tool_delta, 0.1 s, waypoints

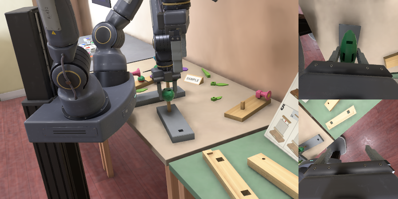R 51 233 782, 0 100 0, -17 0 -98, 110. L 22 532 1281, 0 100 -1, 98 0 19, 50. Base. Camera 633, -4 39 92, 99 10 0

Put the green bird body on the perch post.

R500500500500500500500 L500501501500500501540 B500500500
